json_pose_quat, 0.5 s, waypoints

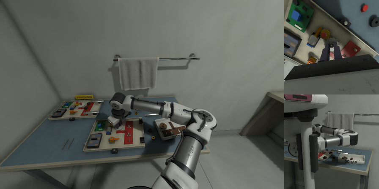R 650 119 23, 14 15 -98, 75 -66 1, 14. Base. Camera 258 -5 519, 83 -5 -56, -6 -100 0
{"arm": {"position": [0.650, 0.119, 0.023], "rotation": [0.038, -0.905, -0.412, -0.095], "gripper": 0.014}, "base": [0.000, 0.000, 0.000]}

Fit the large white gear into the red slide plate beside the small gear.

{"arm": {"position": [0.651, 0.119, 0.022], "rotation": [0.038, -0.905, -0.413, -0.094], "gripper": 0.028}}
